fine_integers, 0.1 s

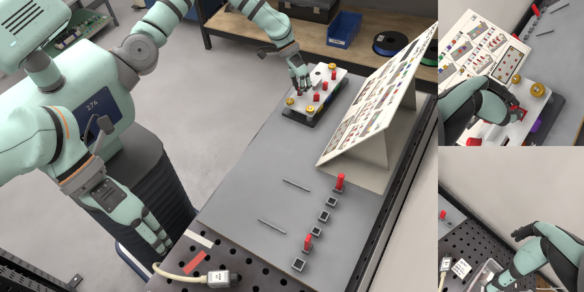R 525 -110 402, 0 0 -100, 100 0 0, 81, tips 13 -10 103, 18 89 104, 3 89 105. L 390 554 90, 6 -2 -100, -97 25 -6, 6, tips 13 -29 105, 18 -48 105, 3 -49 105. Base. Camera 823 -149 866, -51 38 -78, 75 64 -18
52483,-11045,40214,22200,22189,-43,8060,1261,-1027,10332,1783,8898,10428,339,8947,10526,38976,55417,9044,-18979,24586,-761,621,1339,-2941,10455,1775,-4753,10530,308,-4891,10496,0,0,0

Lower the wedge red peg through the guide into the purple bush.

52511,-11030,40198,22197,22187,-44,8060,1259,-1023,10334,1784,8896,10429,338,8945,10527,38998,55422,8988,-18980,24586,-765,451,1339,-2941,10455,1717,-4633,10514,308,-4841,10546,0,4,1
